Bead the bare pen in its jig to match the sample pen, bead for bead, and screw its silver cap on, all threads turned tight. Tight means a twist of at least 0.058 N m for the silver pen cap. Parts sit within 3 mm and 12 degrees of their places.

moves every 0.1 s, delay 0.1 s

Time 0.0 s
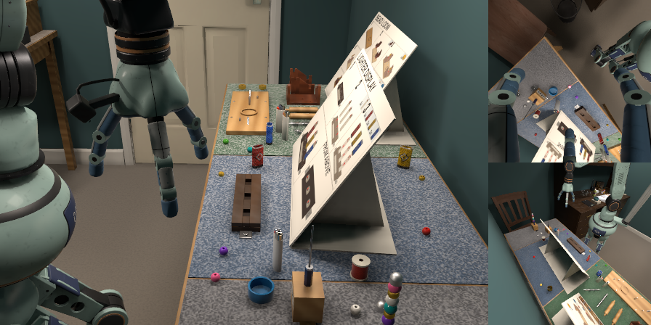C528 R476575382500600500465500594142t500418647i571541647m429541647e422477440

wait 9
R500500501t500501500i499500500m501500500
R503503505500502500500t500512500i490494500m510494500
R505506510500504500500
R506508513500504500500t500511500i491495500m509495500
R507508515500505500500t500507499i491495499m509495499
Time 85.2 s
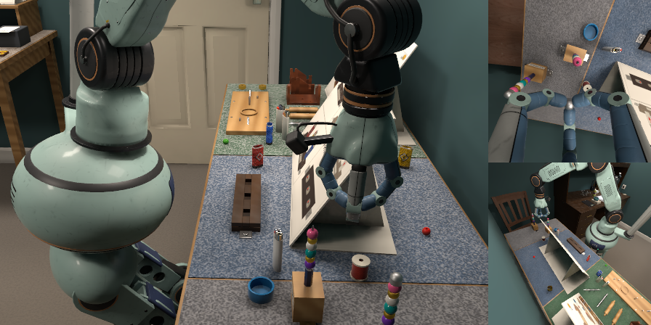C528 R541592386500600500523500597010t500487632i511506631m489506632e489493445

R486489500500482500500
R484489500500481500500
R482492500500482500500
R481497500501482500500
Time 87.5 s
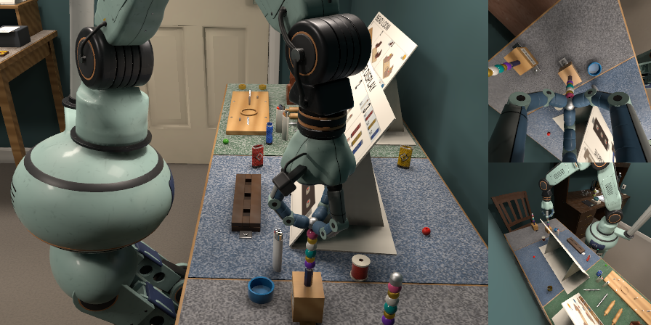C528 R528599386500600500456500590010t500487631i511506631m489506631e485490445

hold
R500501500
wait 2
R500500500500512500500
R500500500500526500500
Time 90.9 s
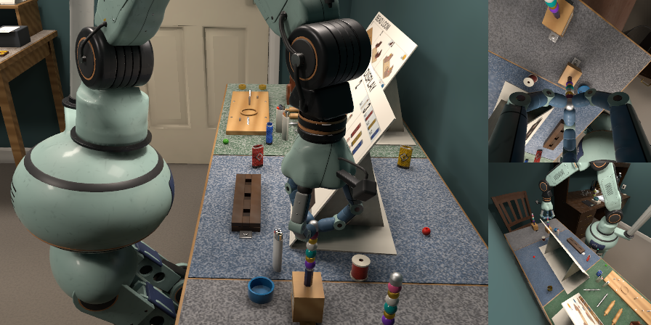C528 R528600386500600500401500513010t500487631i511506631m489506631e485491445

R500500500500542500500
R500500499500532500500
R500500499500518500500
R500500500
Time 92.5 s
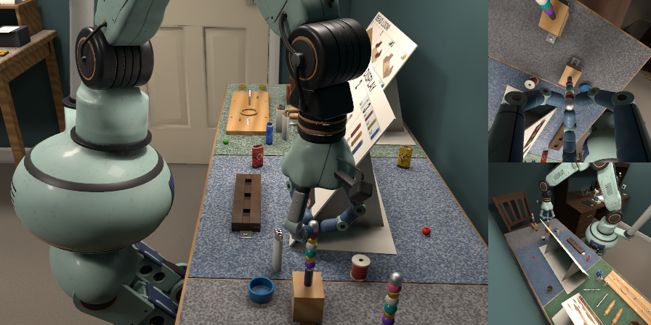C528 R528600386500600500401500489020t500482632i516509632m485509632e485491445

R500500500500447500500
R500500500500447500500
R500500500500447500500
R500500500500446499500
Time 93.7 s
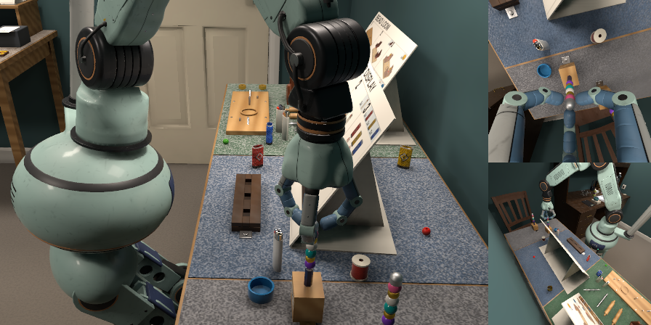C528 R528600386500600501576500435021t500481633i516509632m484509632e485491445

R500500500499446500500
R500500500499447500500
R500499500500446500500
R500499500500447500500
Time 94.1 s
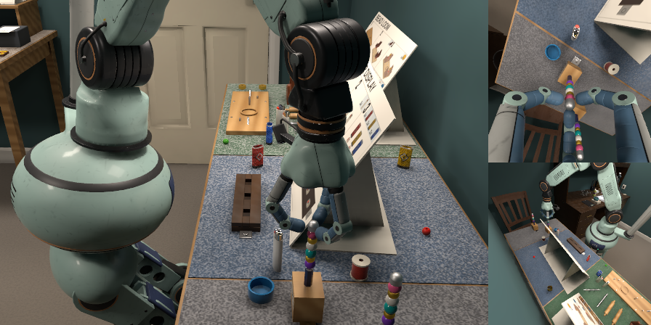C528 R528600386500600500598500520021t500481633i516509632m483509632e485491445

R500500500500446500500
R500500500500446500500
R500500500500446500500
R500500500500447500500
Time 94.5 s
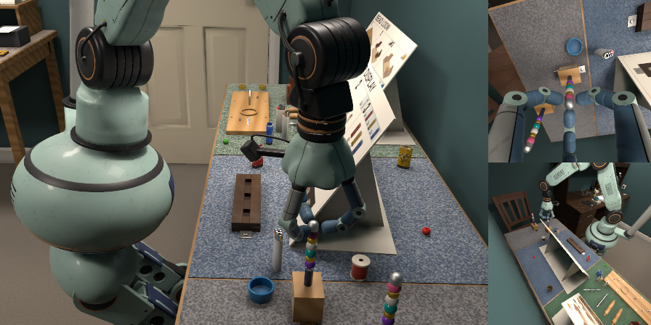C528 R528600386500600501561499579021t500481633i516509632m483509632e485491445

R500500500499447500500
R500500500499449500500
R500500500500457500500
R500500500500468500500
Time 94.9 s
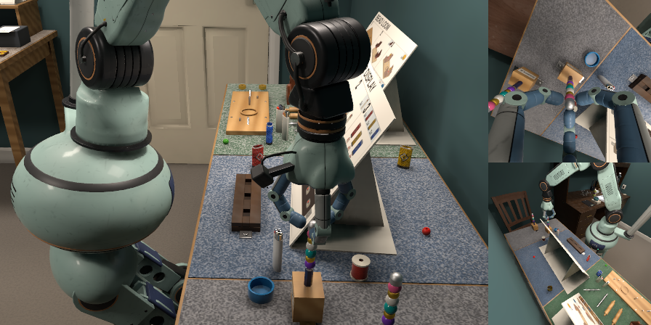C528 R528600386500600500486500599021t500481633i516509632m483509632e485491445

R500500500500482500500
hold
hold
Rt500505500i496498500m504498500
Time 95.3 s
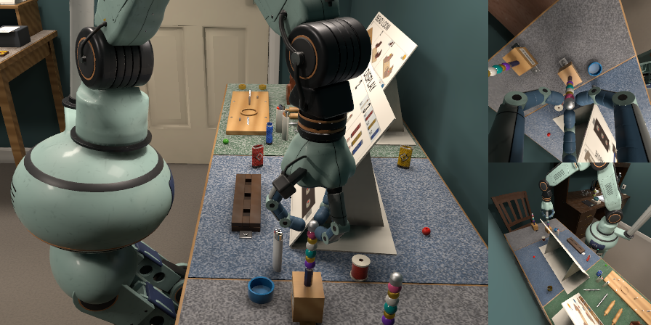C528 R528600386500600500456500590021t500481633i516509632m483509632e485491445

hold
Rt500505500i496498500m504498500
Rt500504500i496498500m504498500
Rt500504500i496497500m504498500
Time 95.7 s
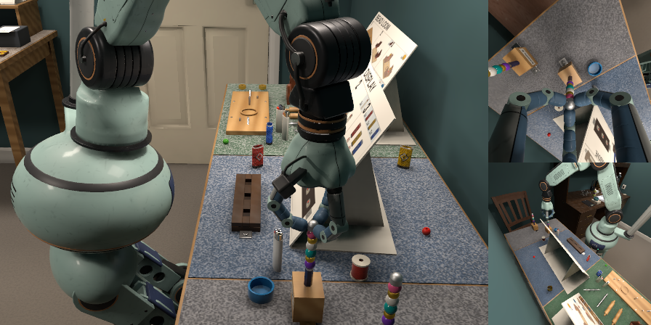C528 R528600386500600500457500590014t500486633i513508633m487508633e485491445

Rt500500499i499499499m501499499
Rt500501498i496498497m504498497
Rt500503496i494496494m506496494
R500500500500502500500t500505497i493496495m507496495
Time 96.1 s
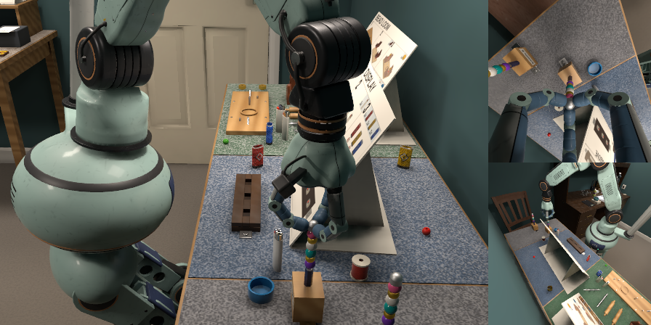C528 R528600386500600500457500590011t500487632i512507633m488507632e485491445

R500500500500512500500
R500500500500524500500i494497496
R500500500500537500500
R500500500500548500500
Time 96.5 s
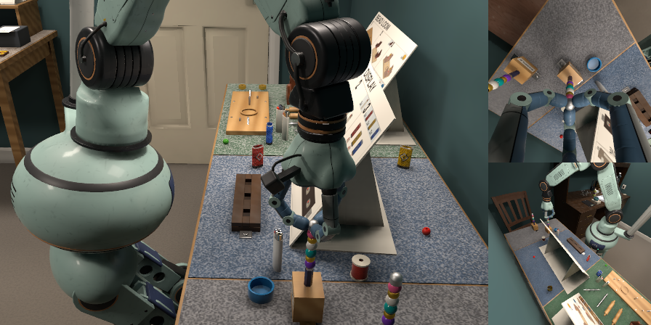C528 R528600386500600500481500598010t500487632i511506632m488507632e485491445

R500500500500552500500
R500500500500553500500
R500500500500552500500
R500500500500552500500
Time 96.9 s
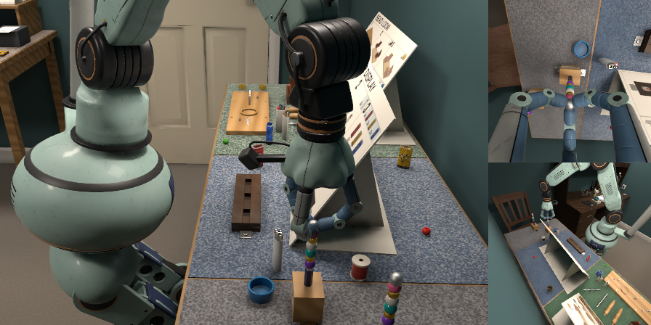C528 R528600386500600500556500583010t500487632i511506632m488507632e485491445

R500500500500552500500
R500500500501551500500
R500500499501552500500
R500500499500553500500
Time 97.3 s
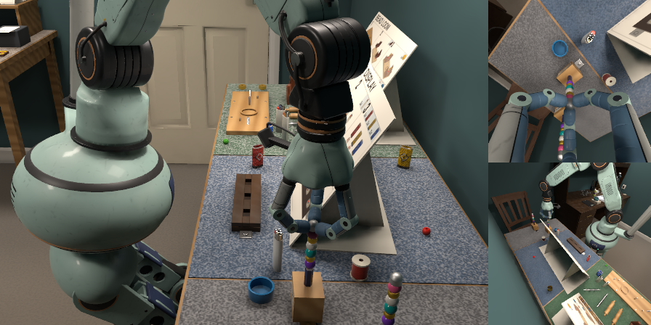C528 R528600386500600501598500520010t500487632i511506632m488507632e485491445

R500500500500553500500
R500500500500552500500
R500500500500553500500
R500500500500552500500
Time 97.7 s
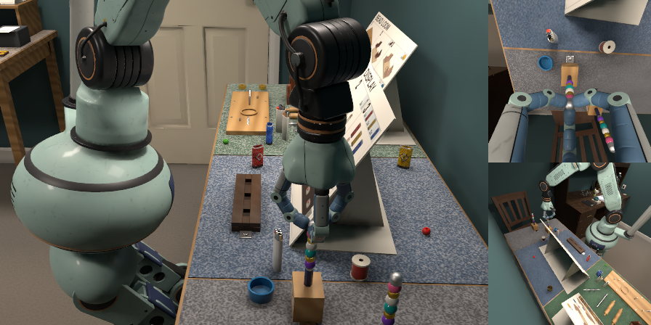C528 R528600386500600500582500443010t500487632i511506632m488507632e485491445

R500500500500551500500
R500500500500552500500
R500500500500552500500
R500500500500552500500
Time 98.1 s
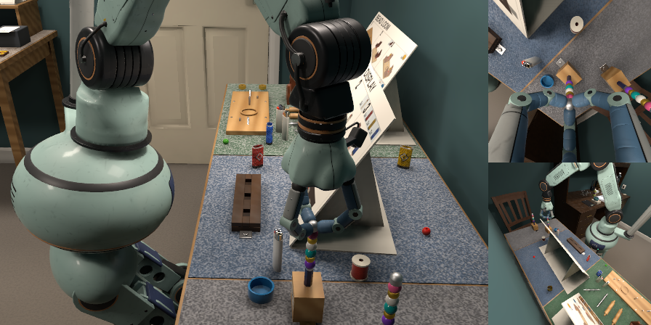C528 R528600386500600500508500400010t500487632i511506632m488507632e485491445

R500500500500553500500
R500500500500553500500
R500500500500552500500
R500500500500552500500
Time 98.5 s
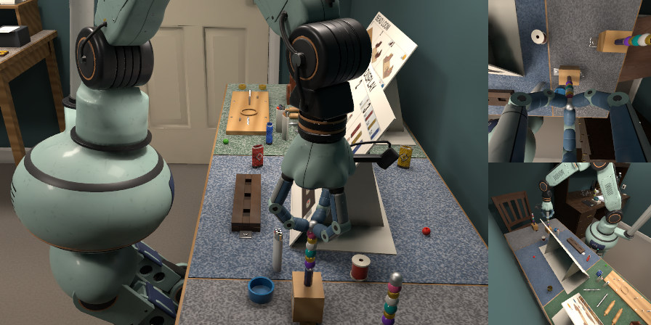C528 R528600386500600500442500419010t500487632i511506632m488507632e485491445

R500500500500552500500
R500500500500552500500t500504497m505496496
R500500500500552500500
R500500500500553500500
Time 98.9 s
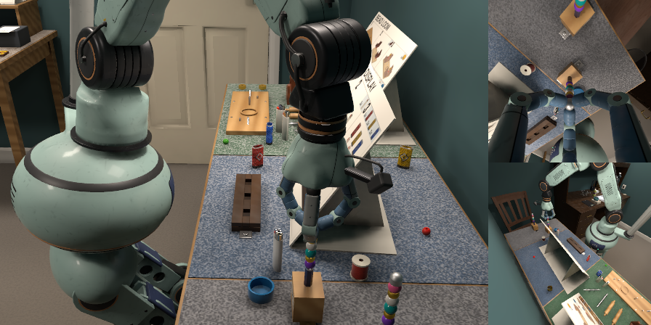C528 R528600386500600501401500483010t500487632i511506632m488506632e485491445

R500500500500552500500
R500500500500550500500
R500500500500543500500
R500500500500532500500
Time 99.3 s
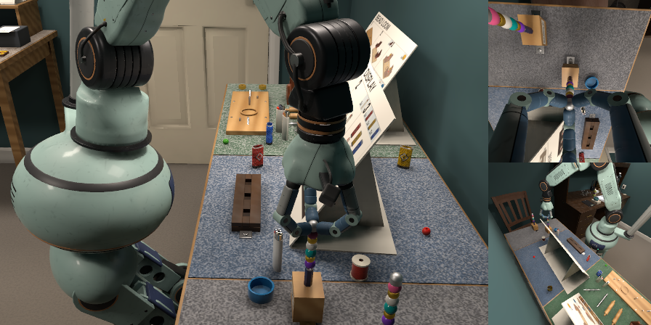C528 R528600386500600501417500556010t500487632i511506632m488506632e485491445

R500500500500518501500
hold
hold
hold
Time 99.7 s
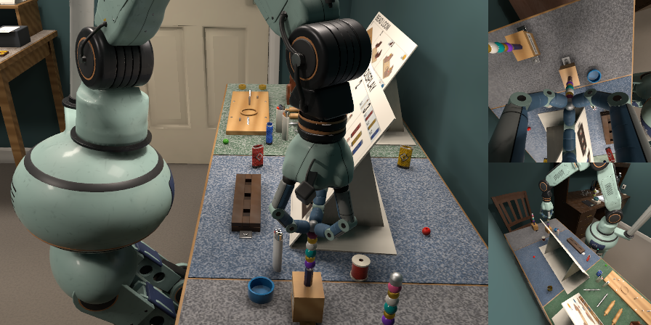C528 R528600386500600500432499573010t500487632i511506632m488506632e485491445

R500500500500498500500t500502499i497498498m503498498
R500500500500496500500t500501500i499500500m501500500
R500500500500490500500t500498500i502501500m498501500
R500500500500482500500t500496500i504502500m496502500
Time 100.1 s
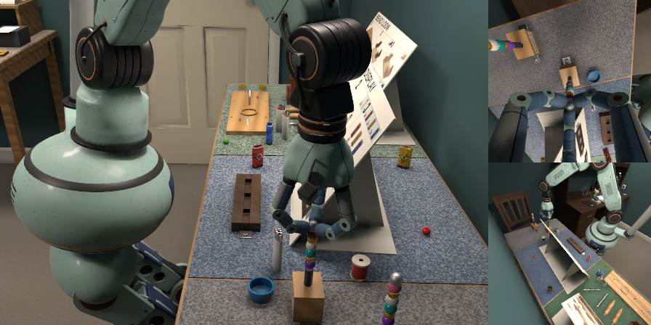C528 R528600386500600500428499570011t500487632i512507632m488507632e485491445

R500500500500471499500t500496500
R500500500500461499500t500497500
R500500500500453500500t500498500i502501500
R500500500500449500500m499501500
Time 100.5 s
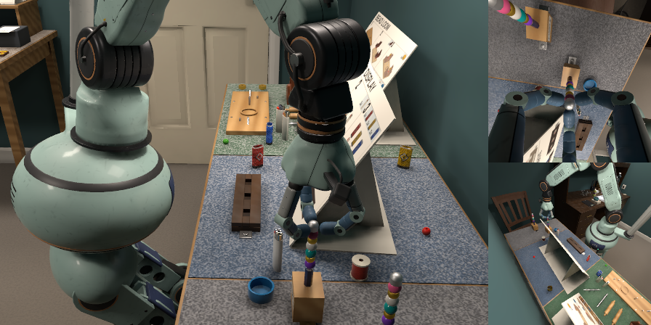C528 R528600386500600501404500528019t500483632i515508632m484508632e485491445

R500500500500448500500t500499501m499501501
R500500500500446500500i501501501
R500500500500447500500
R500500500500447500500
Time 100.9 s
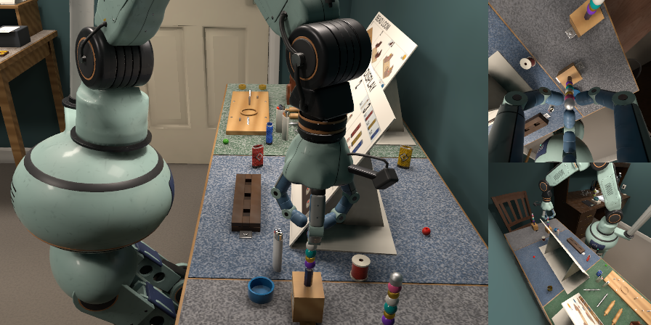C528 R528600386500600501418500443022t500481633i516509633m483509633e485491445

R500500500500446500500
R500500500500447499500
R500500500500447499500
R500500499500446500500
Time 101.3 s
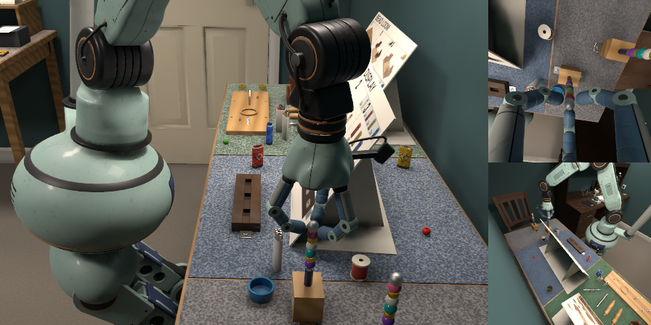C528 R528600386500600500486500401022t500481633i517510633m483509633e485491445

R500500499500447500500
R500500500500447500500
R499500500500446500500
R500500500500446500500
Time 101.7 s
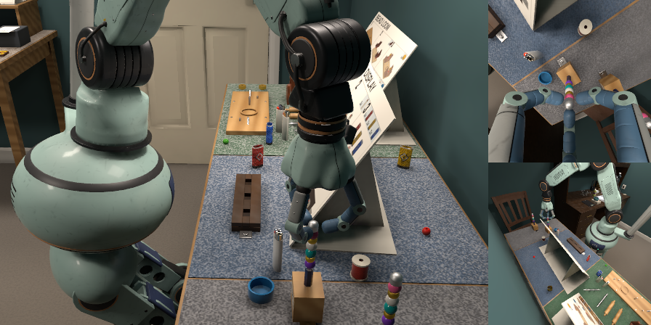C528 R528600386500600500553500415022t500481633i517510633m483509633e485491445

R500500500500447500500
R500500500500447500500
R500500500500446500500
R500500500499447500500
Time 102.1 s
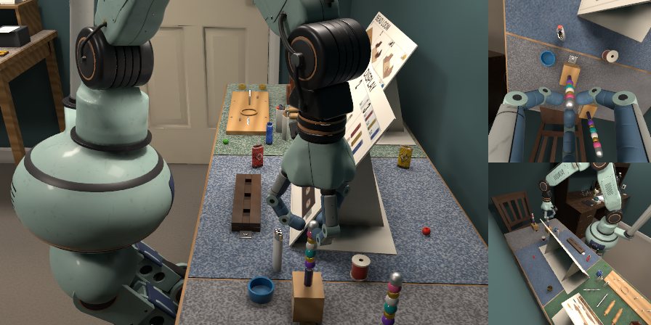C528 R528600386500600501598500481022t500481633i517510633m483509633e485491445

R500500500499447500500
R500499501500446500500
R500500500500447500500
R500500500500446500500
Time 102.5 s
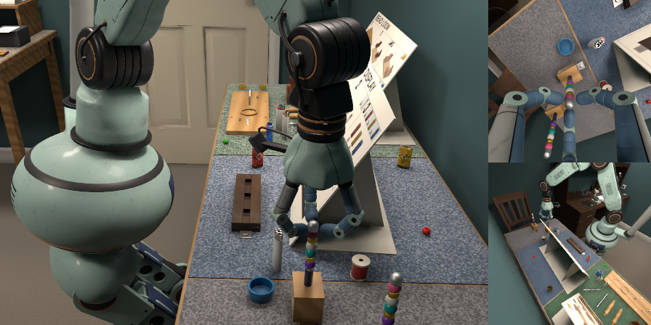C528 R528600386500600500582500557022t500481633i517510633m483509633e485491445

R500500500500446500500
R500500500500446500500
R500500500500447500500
R500500500500447500500
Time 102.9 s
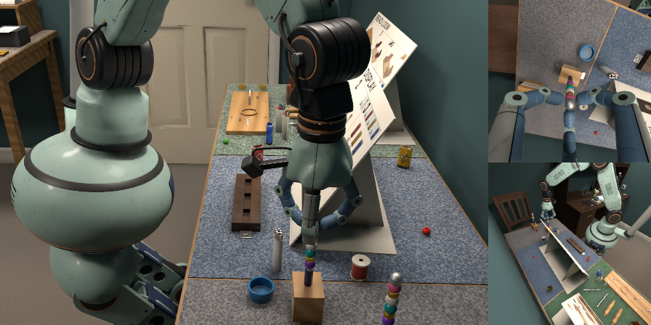C528 R528600386500600501504499600022t500481633i517510633m483509633e485491445

R500500500500457500500
R500500500500467500500
R500500500500482500500
R500500500500494500500
